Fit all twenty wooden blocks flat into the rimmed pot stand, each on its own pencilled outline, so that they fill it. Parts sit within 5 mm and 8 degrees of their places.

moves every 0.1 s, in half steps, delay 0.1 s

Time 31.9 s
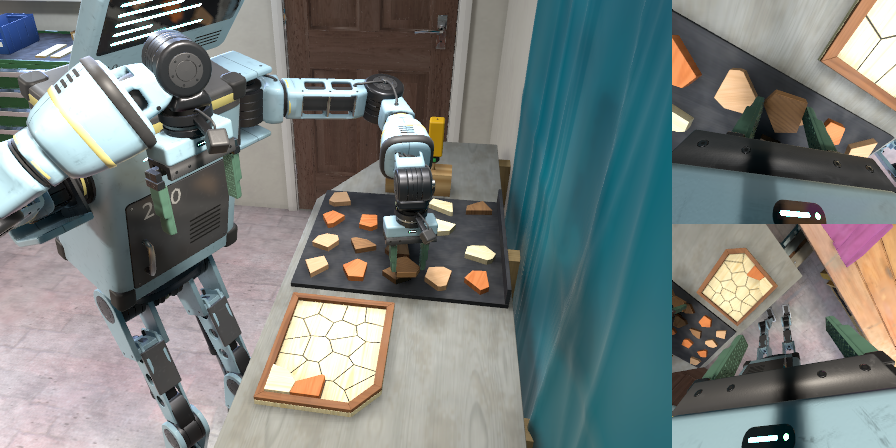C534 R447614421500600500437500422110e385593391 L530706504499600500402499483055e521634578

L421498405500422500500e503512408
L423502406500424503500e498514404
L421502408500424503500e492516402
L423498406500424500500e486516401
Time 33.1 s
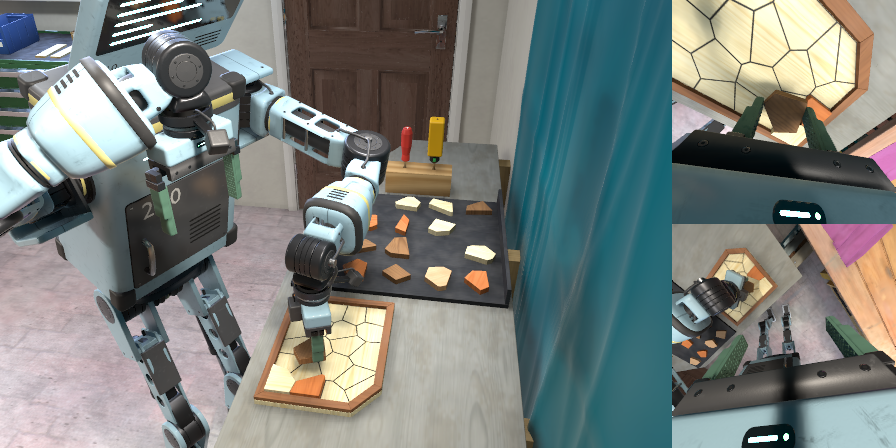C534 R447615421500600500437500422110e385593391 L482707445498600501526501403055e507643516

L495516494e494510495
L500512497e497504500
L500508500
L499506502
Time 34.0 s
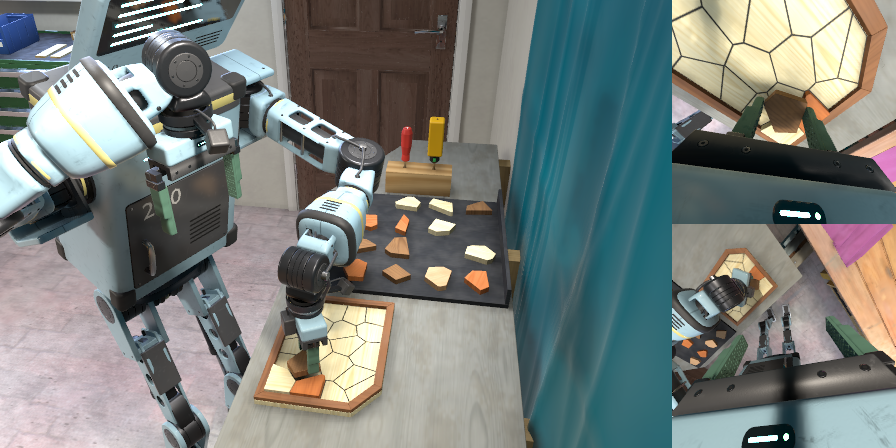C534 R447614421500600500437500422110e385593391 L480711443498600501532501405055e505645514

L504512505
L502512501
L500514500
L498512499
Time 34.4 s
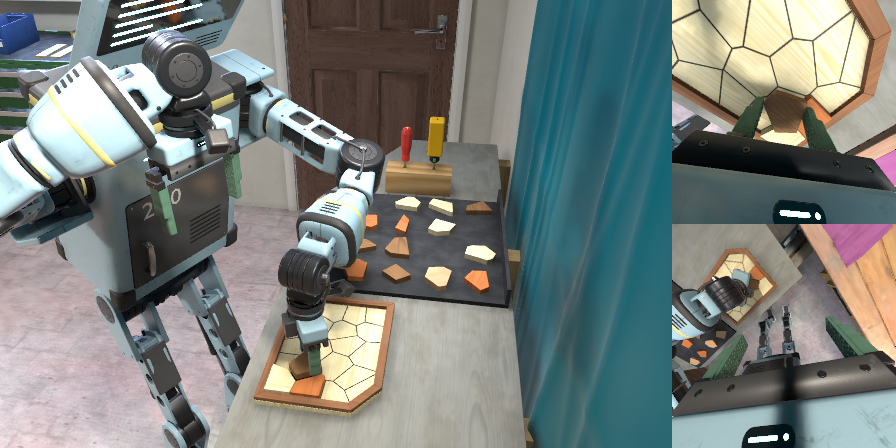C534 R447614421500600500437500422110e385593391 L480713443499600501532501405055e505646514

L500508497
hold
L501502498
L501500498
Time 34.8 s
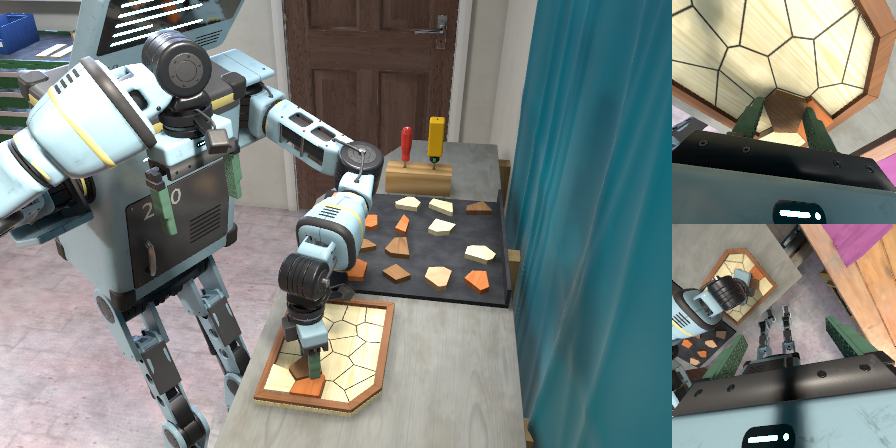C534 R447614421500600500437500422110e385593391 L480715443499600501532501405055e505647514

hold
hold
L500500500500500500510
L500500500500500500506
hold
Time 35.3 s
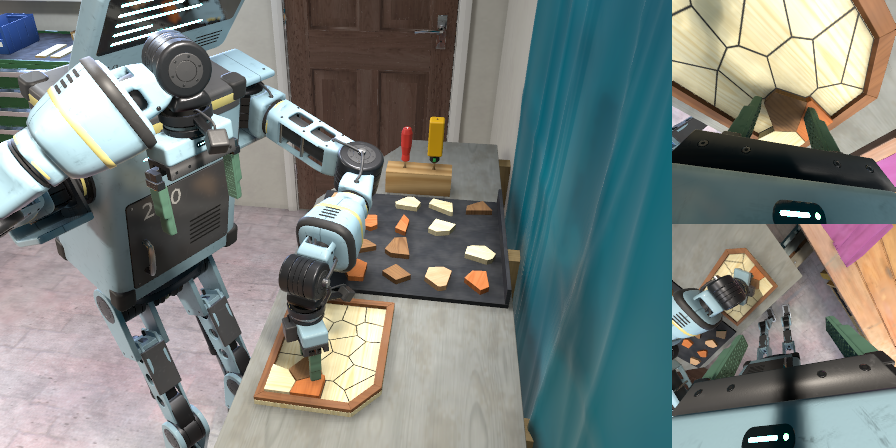C534 R447614421500600500437500422110e385593391 L480715443499600501532501405065e505648514

hold
L500490500
L500470500
L502458507
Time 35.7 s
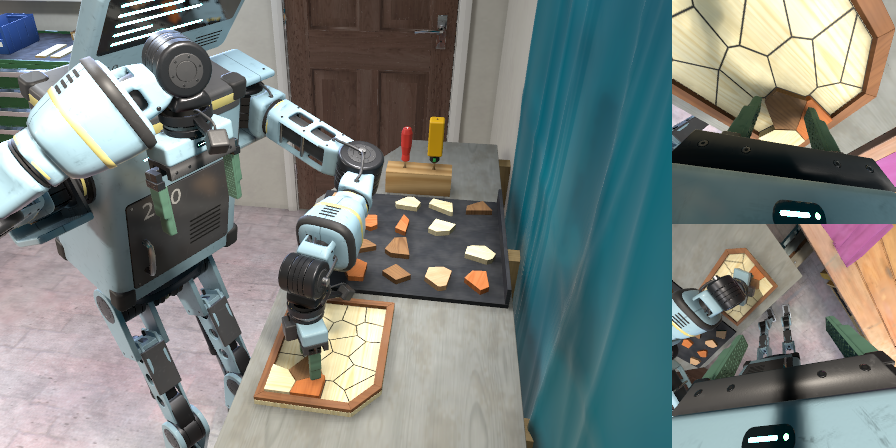C534 R447614421500600500437500422110e385593391 L480713443499600501532501405061e505647514

L505462521
L513472547
L520486577500502500500e542486565
L527498599
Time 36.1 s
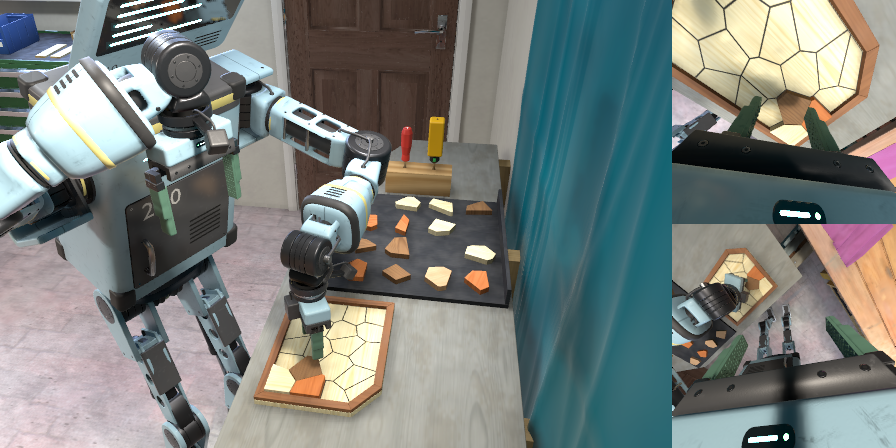C534 R447614421500600500437500422110e385593391 L482706450499600500532501405061e509643519

L528500610500502500500
L528502617
L530502618502502501500e532492615
L530502618502504501500e524488619
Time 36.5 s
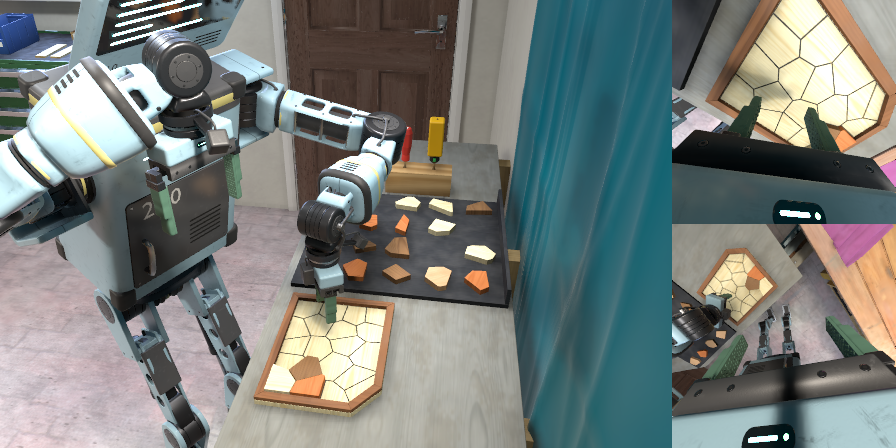C534 R447615421500600500437500422110e384593391 L488705475500600500531500405061e519642541

L530502618e513488624
L530502618500502500500e503488628
L530500618e491484630
L530504618502502501500e479484631
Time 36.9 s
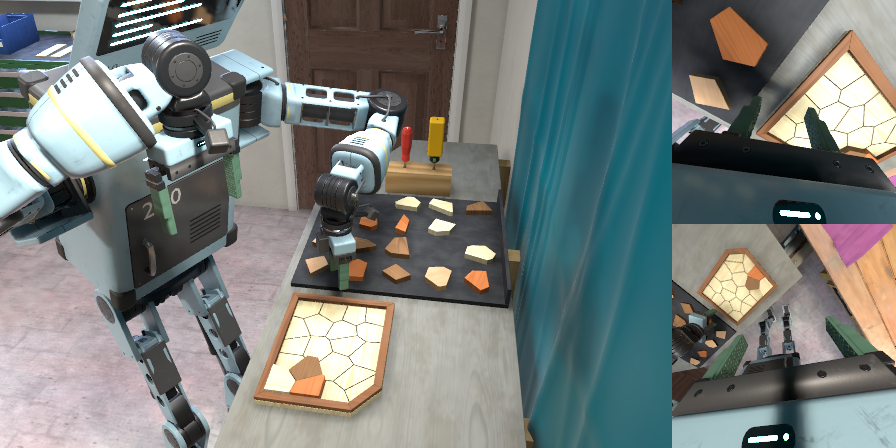C534 R447614421500600500437500422110e384593391 L494706501500600499528499404061e522639568

L532506618e465482633
L530514618500502500500e453482629
L530522618500504500500
L526524606
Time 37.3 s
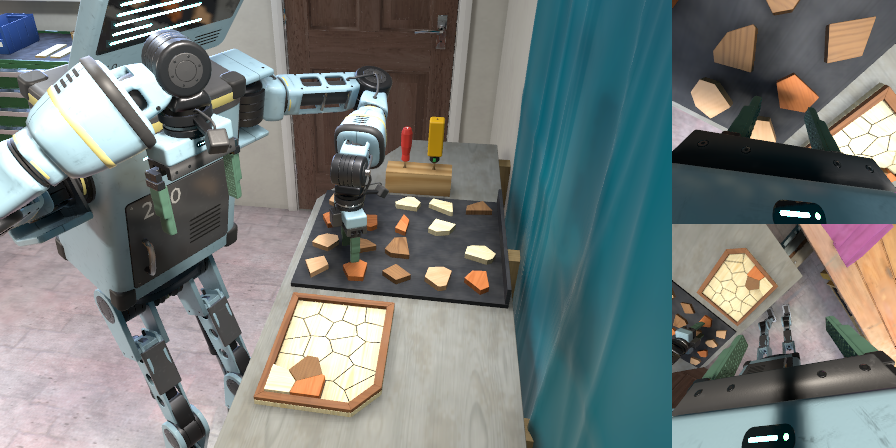C534 R447615421500600500437500422110e384592391 L501708527500600499527499404061e514635598

L524520589
L516516566501502498500
L510508534
L505504514
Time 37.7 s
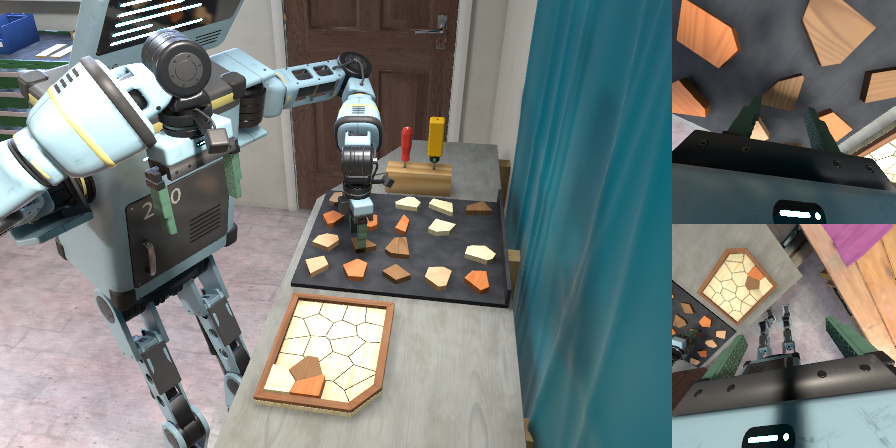C534 R447614421500600500437500422110e384593391 L505712545500600499525499403061e502632617

L502502504
hold
hold
L502510504502500501500
L505522506504498501500
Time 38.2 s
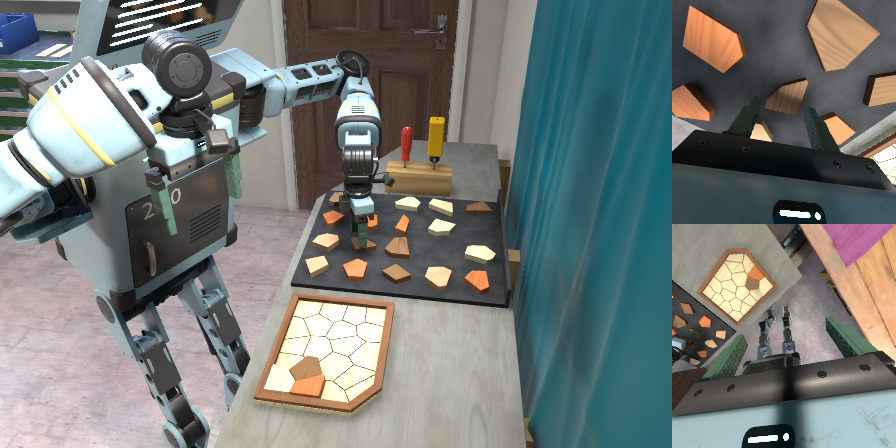C534 R447614421500600500437500422110e384593391 L505712546500600499525499403061e501632618

L504522505
L502516501
L500508500
hold
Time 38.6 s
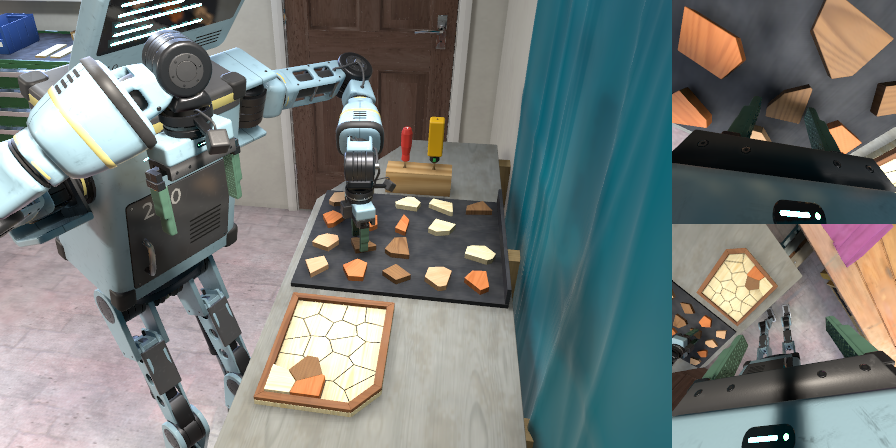C534 R447614421500600500437500422110e384593391 L506716547500600501526501403061e502633617

L500500500
L500500500500500500483
hold
hold
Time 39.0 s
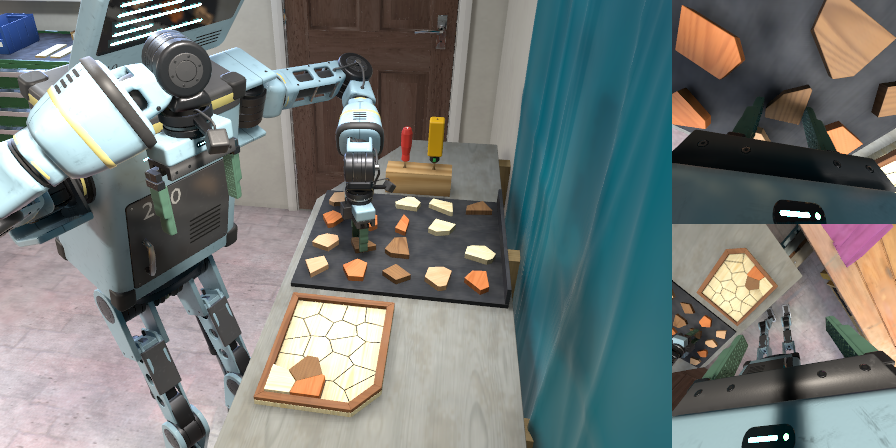C534 R447614421500600500437500422110e384593391 L506717547500600501526501403050e502633617

hold
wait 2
L500478500
L500454497
L497450483500502500500
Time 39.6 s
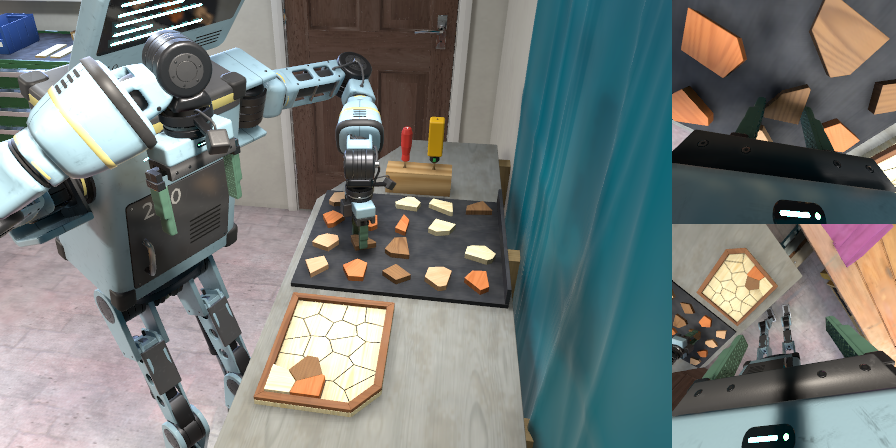C534 R447614421500600500437500422110e385593391 L506713547500600501526501403050e502632617

L496460462500506500500
L492478430502508501500
L487492399502510501500e568518401
L484498377500514500500e571518376
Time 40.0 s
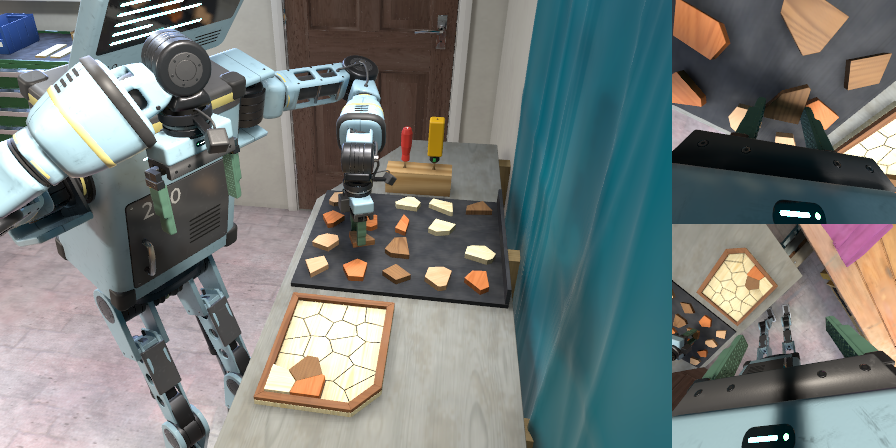C534 R447614421500600500437500422110e384593391 L504706535499600501522501402050e506633612

L483498368498514499500e561520363
L481500364498514499500e548520357
L481500367500514500500e531516359
L481498367500514500500e516514360
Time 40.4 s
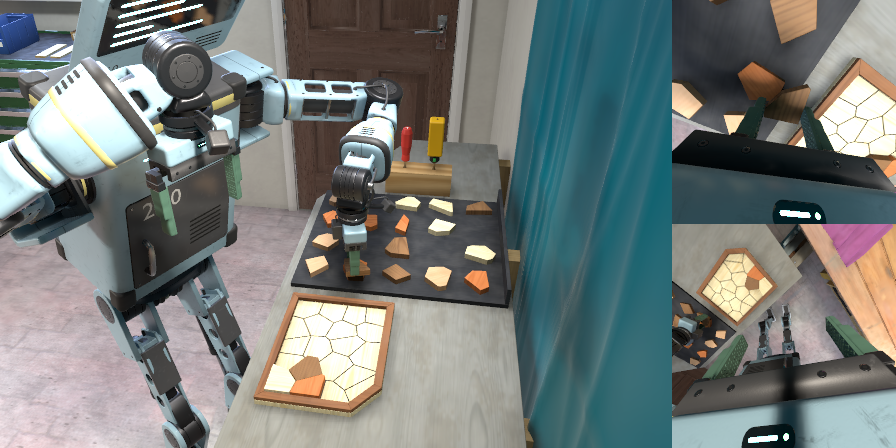C534 R447615421500600500437500422110e385593391 L501706506500600502511502401050e520637582

L481500367498514499500e502512365
L481502364497514500500e491510367
L481500364497516500500e480506369
L482500365498516499500e469504373
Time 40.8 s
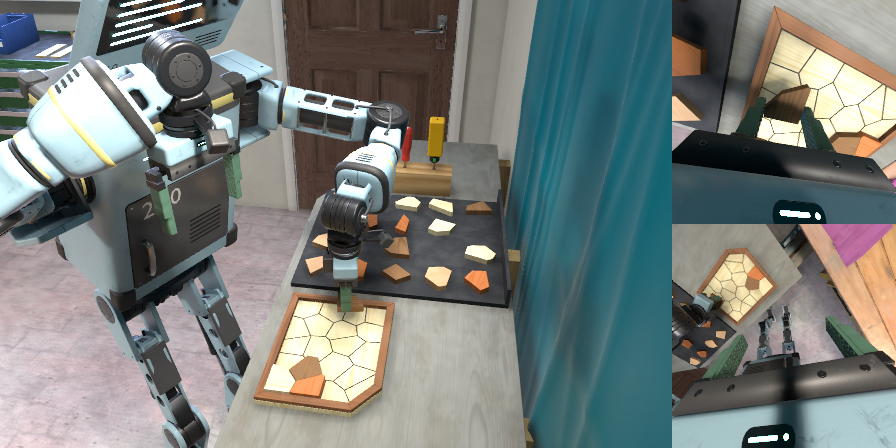C534 R447614421500600500437500422110e384593391 L497706476499600502500502400050e521640551

L482498365498514499500e457504376
L483498368498514499500e446504381
L483500371500514500500e435502386
L487504389500512500500e433502402
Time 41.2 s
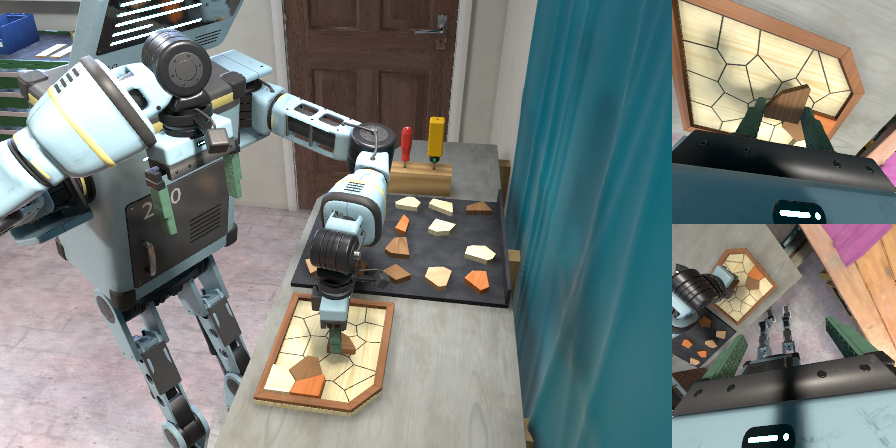C534 R447614421500600500437500422110e384592391 L493706447499600502489502401050e512641522

L492506410498510499500
L494512444
L499518474498502499500
L503516492498502499500
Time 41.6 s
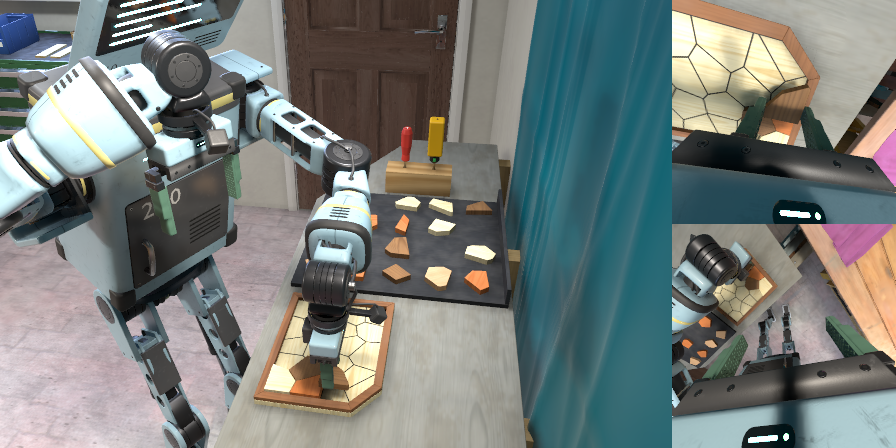C534 R447614421500600500437500422110e384592391 L491708430499600502483502401050e498642504

L504514498
L503510500
L500506500
hold
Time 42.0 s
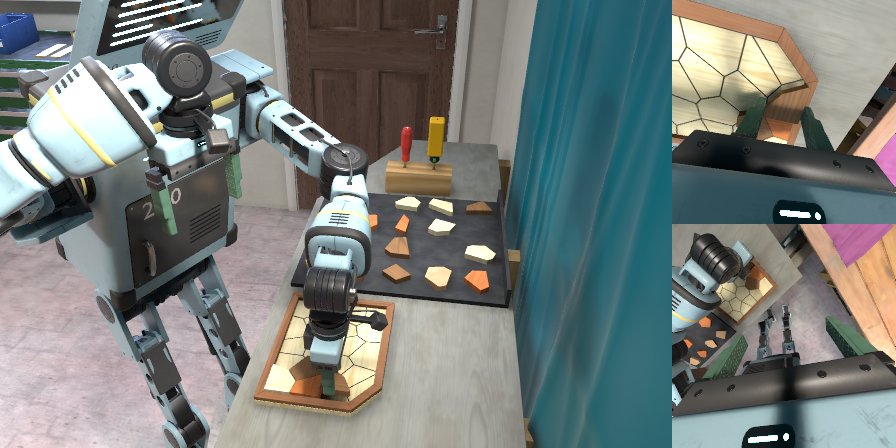C534 R447614421500600500437500422110e384593391 L491710429500600502482502402050e497643503

hold
hold
L499506502498500499500
L499512502498498496500
L499514502
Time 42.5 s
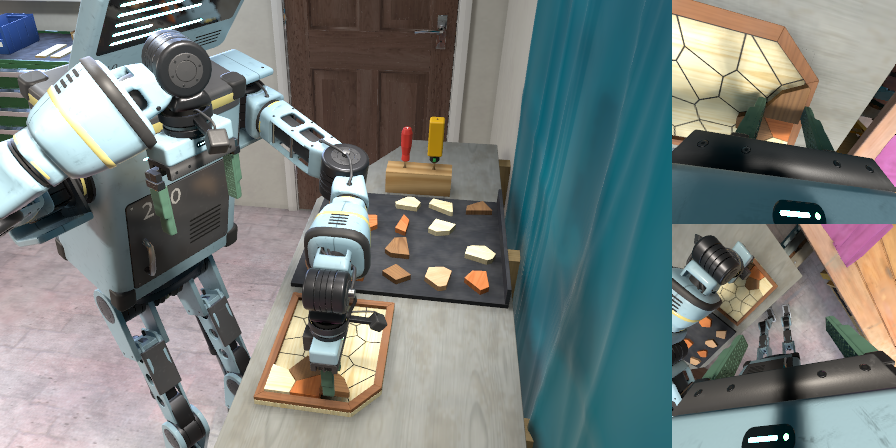C534 R447614421500600500437500422110e384593391 L491712429500600501483501402050e497644504

L500512500
L499508502
L498504503
L500508503
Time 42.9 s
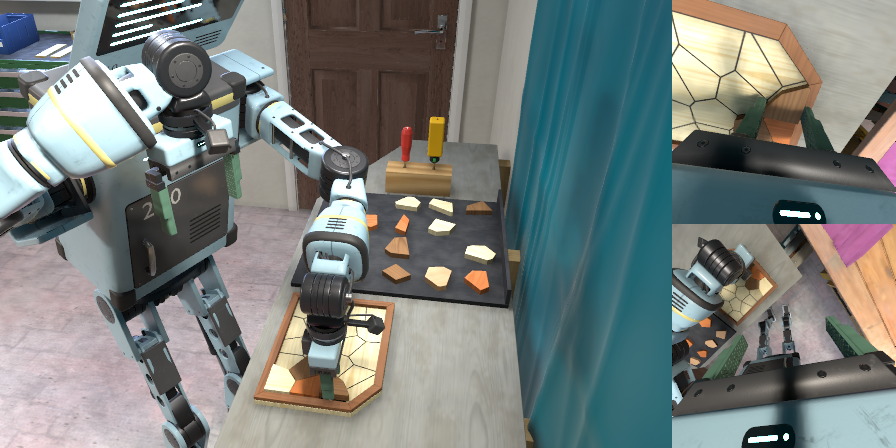C534 R447614421500600500437500422110e384593391 L491714430501600501483501401050e497645504

L502514501
L498514499
L498508496
L500504497
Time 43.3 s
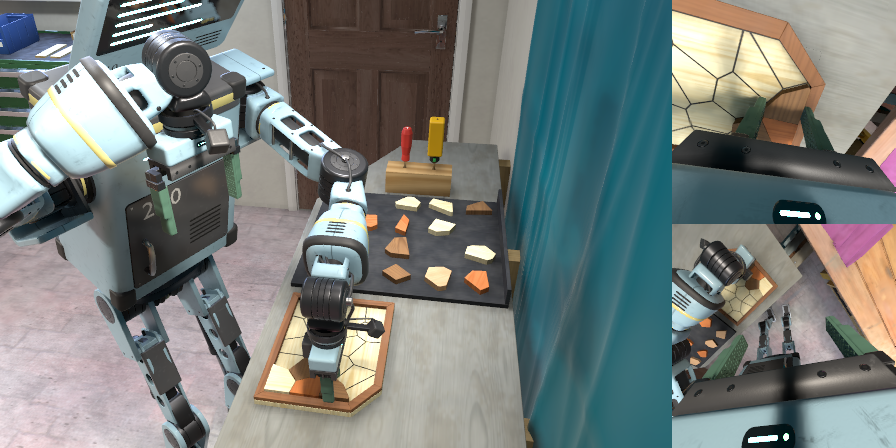C534 R447614421500600500437500422110e384593391 L491716430501600501483501401050e496646504

hold
hold
L500502500500500500510
L500502500500500500506
hold
